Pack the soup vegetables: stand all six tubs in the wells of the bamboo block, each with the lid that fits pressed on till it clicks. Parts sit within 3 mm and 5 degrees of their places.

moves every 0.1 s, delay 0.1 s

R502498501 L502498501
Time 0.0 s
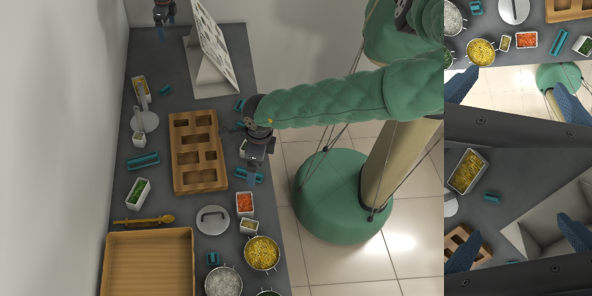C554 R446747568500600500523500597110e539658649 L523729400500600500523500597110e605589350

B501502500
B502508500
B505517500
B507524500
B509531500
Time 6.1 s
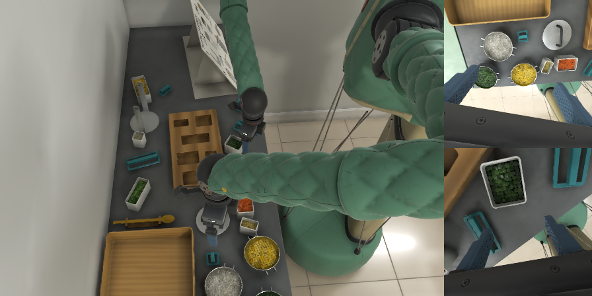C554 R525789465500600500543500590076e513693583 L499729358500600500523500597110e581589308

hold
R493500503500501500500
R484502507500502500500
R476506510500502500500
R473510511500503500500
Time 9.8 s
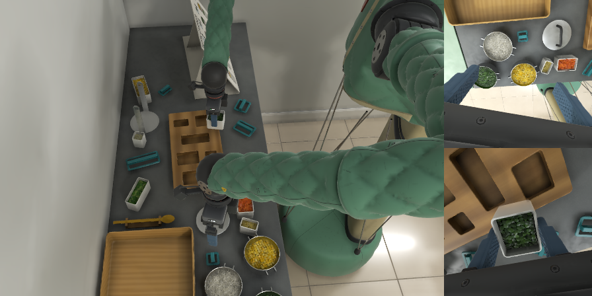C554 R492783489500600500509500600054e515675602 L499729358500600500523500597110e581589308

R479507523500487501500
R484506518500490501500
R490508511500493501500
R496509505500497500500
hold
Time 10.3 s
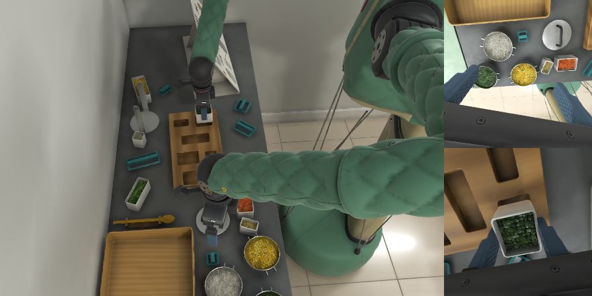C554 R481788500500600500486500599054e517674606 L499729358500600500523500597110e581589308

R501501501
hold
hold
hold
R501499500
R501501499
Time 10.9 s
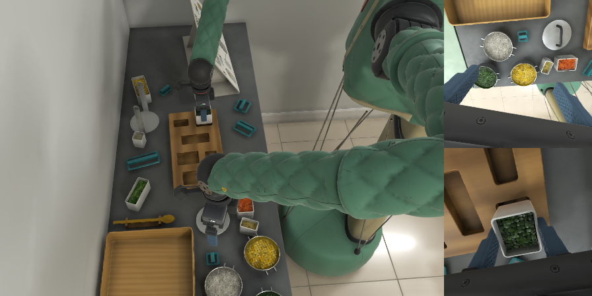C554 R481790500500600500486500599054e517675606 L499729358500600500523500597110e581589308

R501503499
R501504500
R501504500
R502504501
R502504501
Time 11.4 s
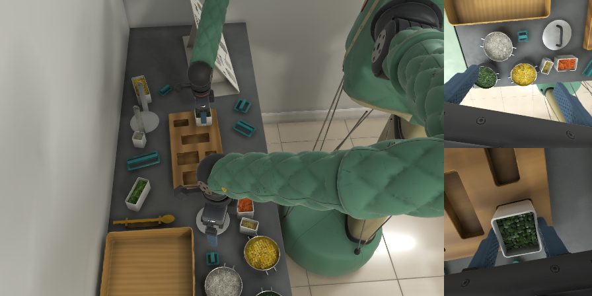C554 R481793499500600500486500599054e517676605 L499729358500600500523500597110e581589308

R501504501
R501504501
R501504501
R501504500
R501503500
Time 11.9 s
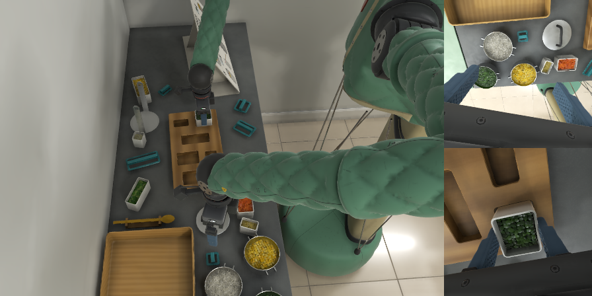C554 R481796500500600500486500599054e517678604 L499729358500600500523500597110e581589308

R501502501
R501500501
hold
hold
R501500501500499500512
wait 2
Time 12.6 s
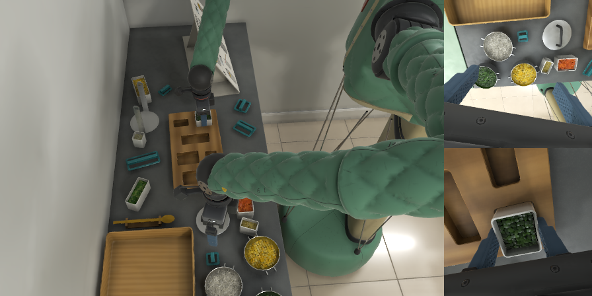C554 R481797500500600500486500599054e517679604 L499729358500600500523500597110e581589308

hold
hold
hold
R501493501500501500500
R500482502
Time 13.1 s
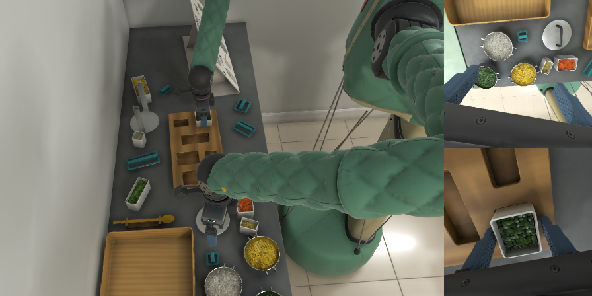C554 R481797500500600500485500599066e517679604 L499729358500600500523500597110e581589308

R494471505500504500500
R486462512500509500500
R479462517500513500500e501480509
R472467521500516500500e502483509
R469475524500518500503e502488507
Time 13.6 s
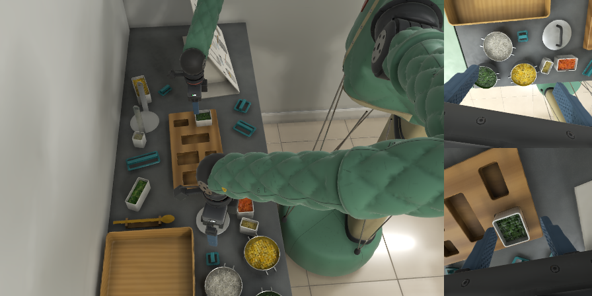C554 R473781505500600500501500600066e518670609 L499729358500600500523500597110e581589308

R469481524500518500500
R467484525500519500500
R469488524500519500500
R469489523500519501500
R468490524500519501500
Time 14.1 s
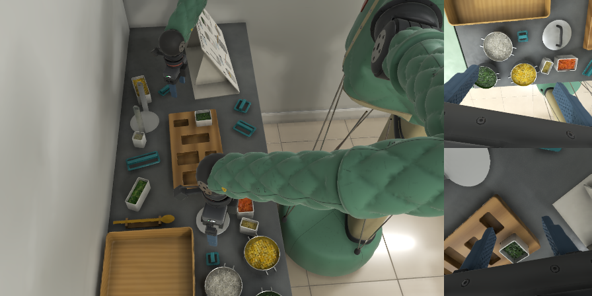C554 R456772517501600500535500594069e520666614 L499729358500600500523500597110e581589308

R468490525500518500500
R468490525500518500500
R469491524500519501500
R469491524500519501500
R469493524500519500500
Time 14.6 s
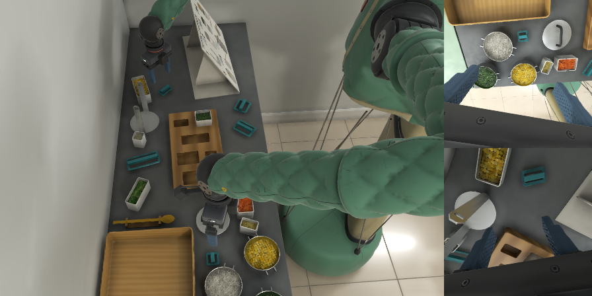C554 R438768530500600500565500576069e521665615 L499729358500600500523500597110e581589308

R469495524500518500500e492504486
R469500524500518501500
R468505524500519501500
R471517522500518500500
R474528520501516501500
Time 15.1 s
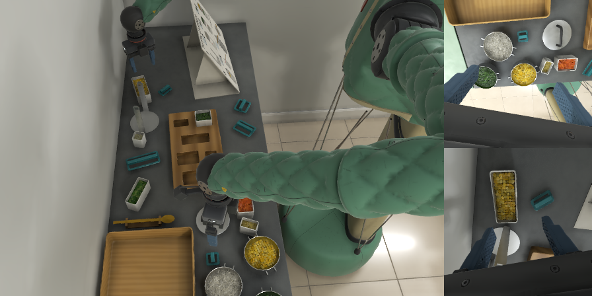C554 R421769543501600499587500549069e519667612 L499729358500600500523500597110e581589308

R480536516501512501500
R489539510500507501500
R496534505500503501500
R500524502
R501514501
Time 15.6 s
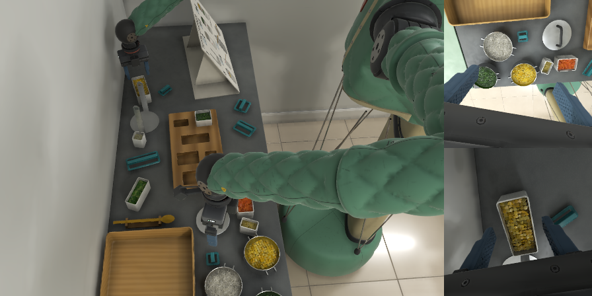C554 R413788549501600500594500535069e517679603 L499729358500600500523500597110e581589308

hold
hold
hold
hold
R501506500
R501512499500501500500
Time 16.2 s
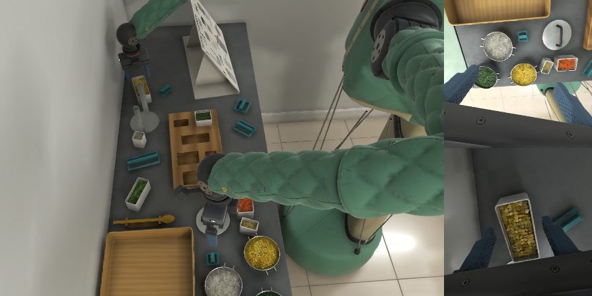C554 R413790549500600500593500535069e516682601 L499729358500600500523500597110e581589308

R501517499
R501517500
R501515501
R502511500
R502504500
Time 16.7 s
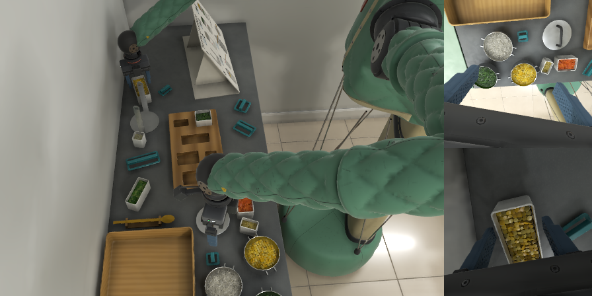C554 R412799548500600500594500535069e516688597 L499729358500600500523500597110e581589308

hold
hold
R501498501500500500479
hold
hold
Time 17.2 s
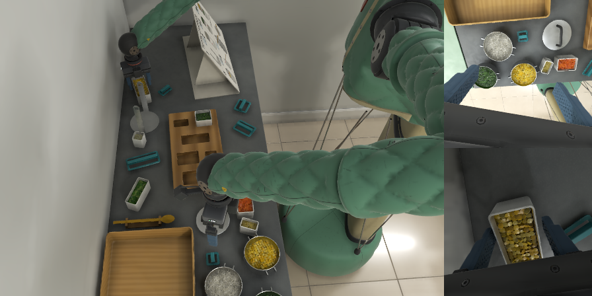C554 R412800548500600500594500535069e516689597 L499729358500600500523500597110e581589308

hold
hold
hold
hold
hold
R501492500
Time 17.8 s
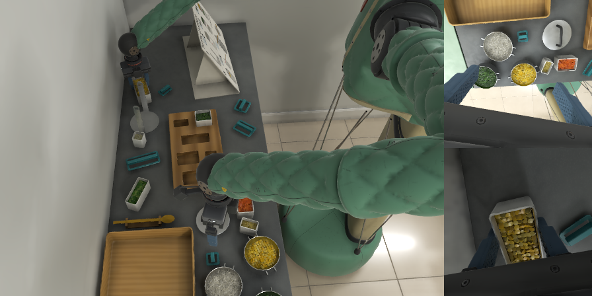C554 R412801548500600500594500535054e516689596 L499729358500600500523500597110e581589308

R501481500500500500493
R501466501
R502453501
R502444501e496471507
R502442500
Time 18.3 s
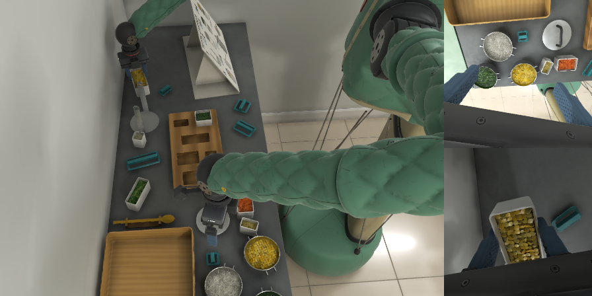C554 R412786548500600500594500535054e516681602 L499729358500600500523500597110e581589309

R502441498500499500500
R503442496500498500500
R505443491499497500500
R509446487499496500500
R513455480500493500500
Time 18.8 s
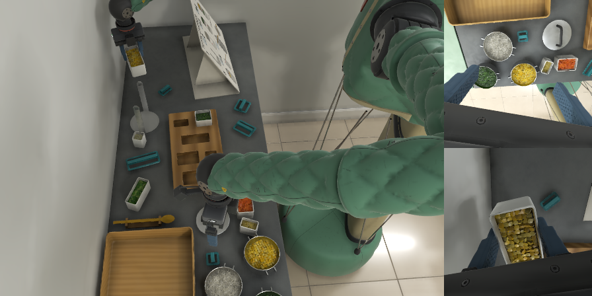C554 R414756545500600500593500538054e517663609 L499729358500600500523500597110e581589308

R516472474500491499500
R519486466500488499500e492494485
R523499460500486500500
R525506455500485500500
R528509453499484500500
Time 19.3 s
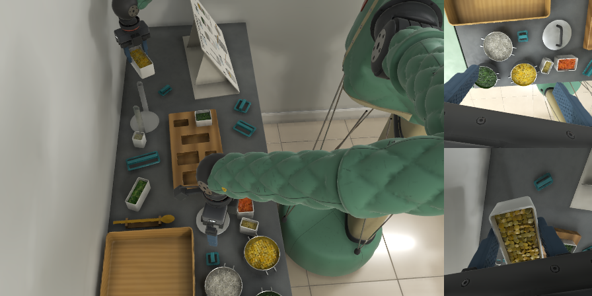C554 R423747527500600501583500556054e516655608 L499729358500600500523500597110e581589308

R528508453499484500500
R528508453500483500500
R528508453500483499500
R528508452499484499500
R527508453499484500500e488508469
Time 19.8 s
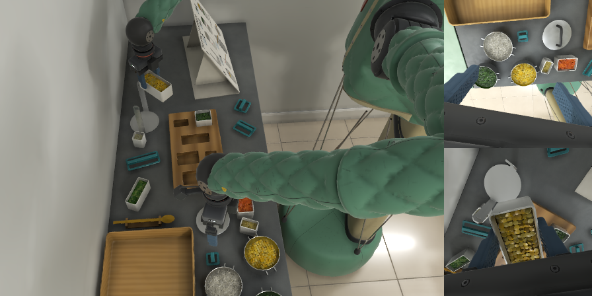C554 R437753502500600500562499579054e512658599 L499729358500600500523500597110e581589308

R527508453500483500500
R528508451500483500500
R528508452499484500500
R528508452499483500500
R527508453500483500500
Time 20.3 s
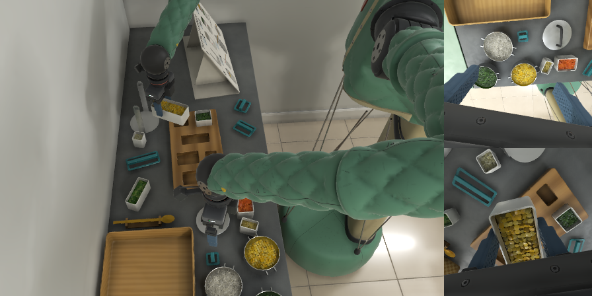C554 R451758475500600500535500594054e506661585 L499729358500600500523500597110e581589308

R528509452500483500500
R528510452500484500500
R528513453499484500500
R527517455499484500500
R524524460500486500500
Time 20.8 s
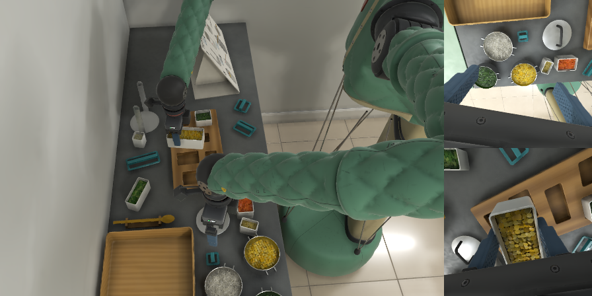C554 R465765450500600500505500600054e502666566 L499729358500600500523500597110e581589308

R521531464500488500500
R517537471500490500500
R511538482500493500500
R506532492
R504524498499499500500
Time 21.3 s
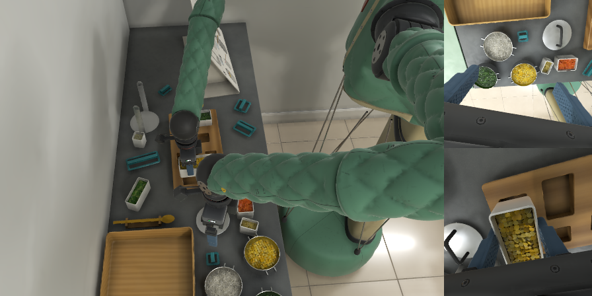C554 R473784434501600500487500599054e503678548 L499729358500600500523500597110e581589308

R502513501
R502504501
hold
hold
R501498501
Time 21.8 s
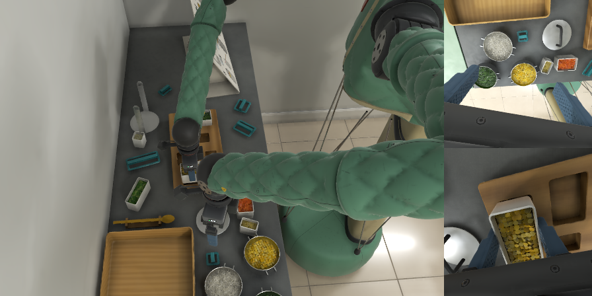C554 R474790434501600500486501599054e504683546 L499729358500600500523500597110e581589308

R501499502
R502500503
R503501502500499500500
R503503502
R502504501
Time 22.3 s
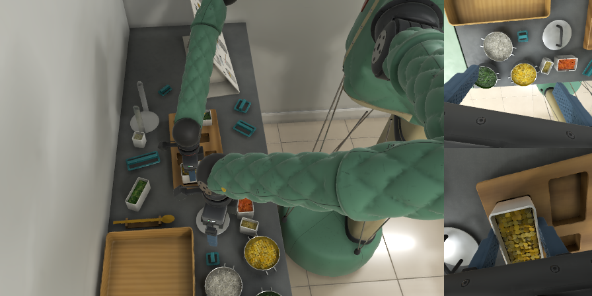C554 R474791434501600500485500599054e504684547 L499729358500600500523500597110e581589308

R501504501
R501503500
R501503501
R501503501
R501503501
